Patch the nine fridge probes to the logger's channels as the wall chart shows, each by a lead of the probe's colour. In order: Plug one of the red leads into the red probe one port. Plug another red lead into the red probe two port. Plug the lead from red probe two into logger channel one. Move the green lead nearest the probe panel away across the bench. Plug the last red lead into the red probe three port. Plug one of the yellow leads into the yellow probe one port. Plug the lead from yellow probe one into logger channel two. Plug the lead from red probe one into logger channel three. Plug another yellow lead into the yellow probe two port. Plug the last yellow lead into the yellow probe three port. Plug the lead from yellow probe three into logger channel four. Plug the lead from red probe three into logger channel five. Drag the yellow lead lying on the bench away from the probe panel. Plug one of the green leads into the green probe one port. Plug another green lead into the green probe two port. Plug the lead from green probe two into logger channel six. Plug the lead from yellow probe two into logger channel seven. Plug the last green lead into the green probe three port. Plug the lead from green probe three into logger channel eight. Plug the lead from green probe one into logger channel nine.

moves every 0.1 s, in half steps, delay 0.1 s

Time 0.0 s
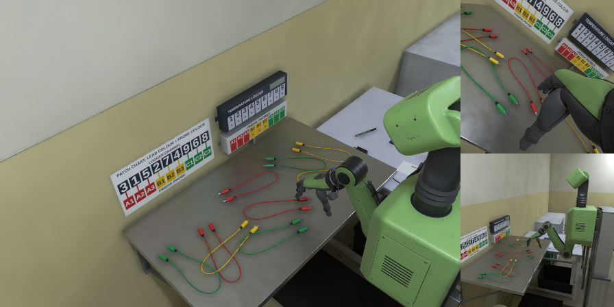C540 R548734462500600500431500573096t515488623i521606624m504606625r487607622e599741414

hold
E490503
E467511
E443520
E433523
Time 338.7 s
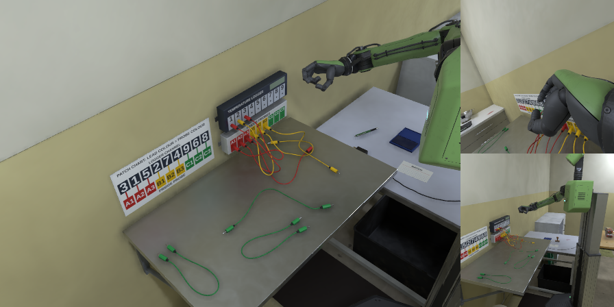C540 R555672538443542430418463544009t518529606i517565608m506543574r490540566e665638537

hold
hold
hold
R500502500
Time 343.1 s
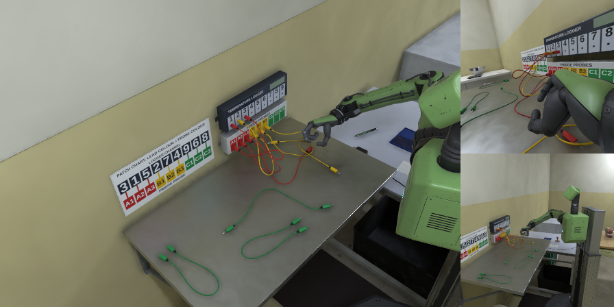C540 R561735535470568433406466507009t518529606i517565608m506543574r490540566e657680544

R517484483531456483500
R515488484529454481500
R513490487527454481500
R510494490527454481500
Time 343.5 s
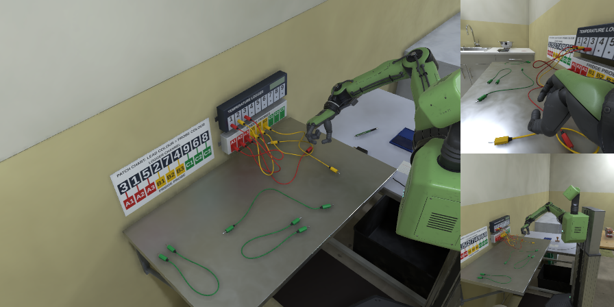C540 R566733533501583445407481470009t518529606i517565608m506543574r490540566e641660545

R506500491525454483500
R504518490522458483500
R503536486520464486500
R505544486514478491500
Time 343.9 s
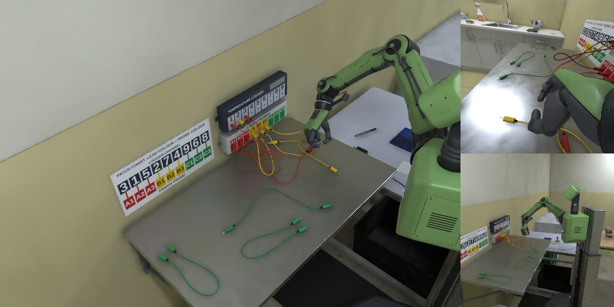C540 R568737531525589463419499441009t518529606i517565608m506543574r490540566e622649542

R507542490
R507528496503500500500
hold
hold
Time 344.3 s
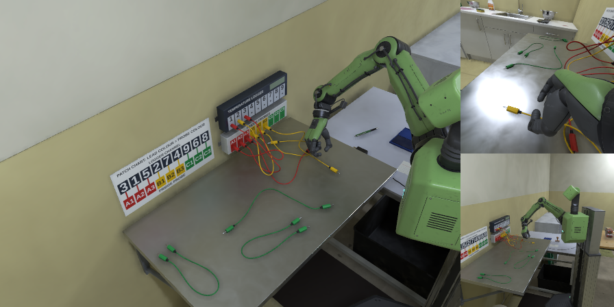C540 R569743530528590467421502438009t518529606i517565608m506543574r490540566e619650542

hold
hold
R510510487497498500500
R521520473493496499500
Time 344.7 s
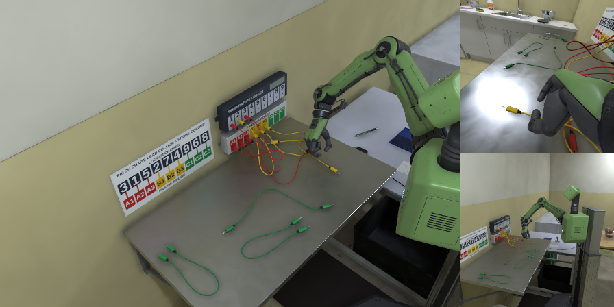C540 R570744529528590466422501438009t518529606i517565608m506543574r490540566e619650542

R531532460490494499500
R535538456489494500500
R528540466494496500500
R517538480503500500500
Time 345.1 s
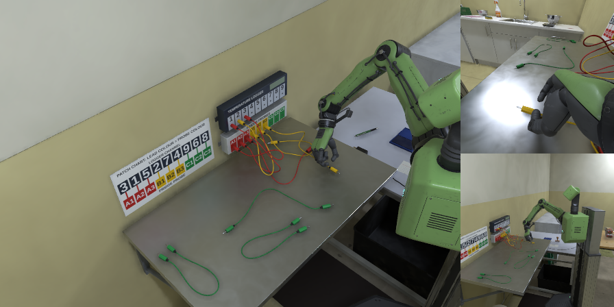C540 R576751521529588462424497435009t518529606i517565608m506543574r490540566e621655544

R506534491507502501500
R501526496507502501500
R499514499
hold
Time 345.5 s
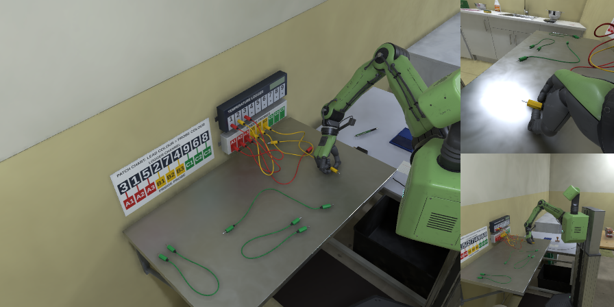C540 R577756520529589465423500436009t518529606i518564607m506543574r490540566e620656544

Rt499504500i500495500
R501504501
hold
Rt499502501i500496501
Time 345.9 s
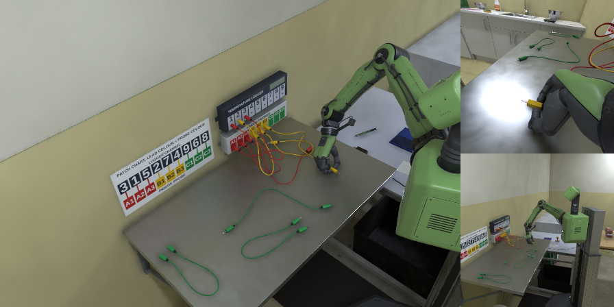C540 R577756520529589465423500436004t518532606i518560607m506543574r490540566e620657544

Rt499502501i500496501
Rt499499500i500499500
Rt500505497i501494497m500500498r500500498
Rt500510495i502491495m500500497r500500497
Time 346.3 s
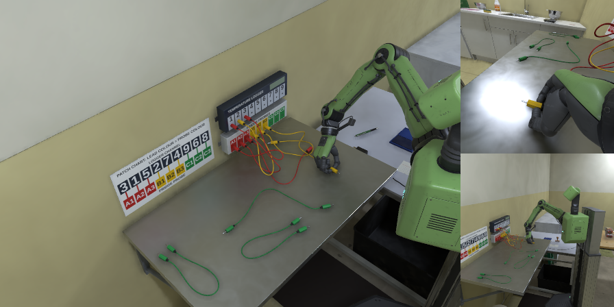C540 R577756520529589465423500436003t518533606i518558607m506543574r490540566e620657544

Rt500511495i502490495m500500497
Rm500500497r500500497
Rm500500497r500500497
Rm500500497
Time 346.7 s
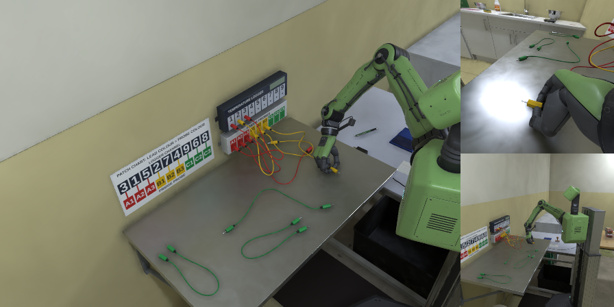C540 R577756520529589465423500436001t518535605i519558607m506543569r490541562e620657544

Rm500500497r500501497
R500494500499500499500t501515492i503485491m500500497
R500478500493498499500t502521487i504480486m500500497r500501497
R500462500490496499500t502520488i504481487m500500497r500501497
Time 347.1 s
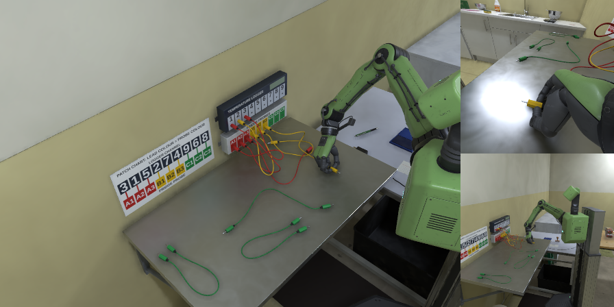C540 R577755520529588463424499435000t518535605i519557607m506543566r490542558e620656544

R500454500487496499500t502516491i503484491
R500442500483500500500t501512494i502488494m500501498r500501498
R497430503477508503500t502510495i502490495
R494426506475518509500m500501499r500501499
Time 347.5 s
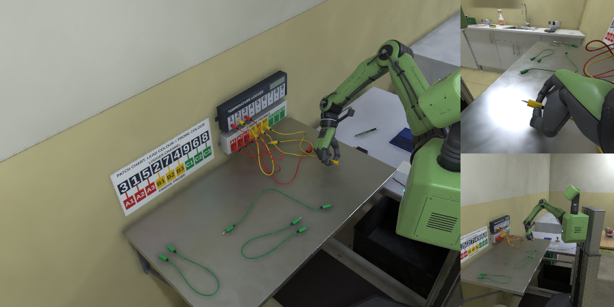C540 R576743520528584453423491437001t517535606i520557607m506544563r490543556e625654544

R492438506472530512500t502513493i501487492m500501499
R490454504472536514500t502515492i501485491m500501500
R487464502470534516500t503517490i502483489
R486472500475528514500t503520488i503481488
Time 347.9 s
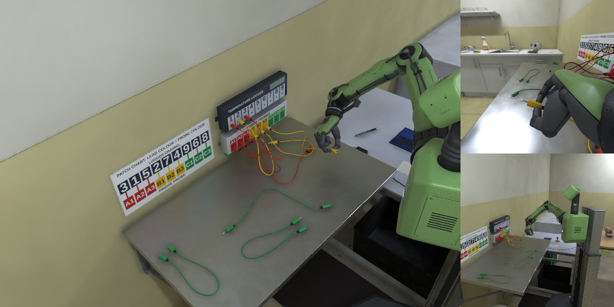C540 R573731520507574433413472459001t518535606i518557607m506545562r490543555e644663545

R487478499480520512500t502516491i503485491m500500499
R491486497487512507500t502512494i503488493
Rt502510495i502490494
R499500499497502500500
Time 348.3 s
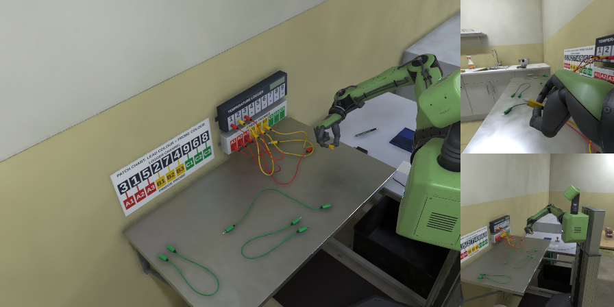C540 R571728520496567426411463471001t518535606i518557608m506545562r490543555e651670545

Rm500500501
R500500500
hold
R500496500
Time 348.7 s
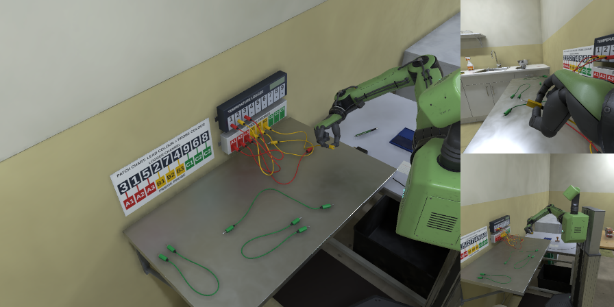C540 R571728520496567426411463472002t518534606i520557608m506545562r490543555e651671545

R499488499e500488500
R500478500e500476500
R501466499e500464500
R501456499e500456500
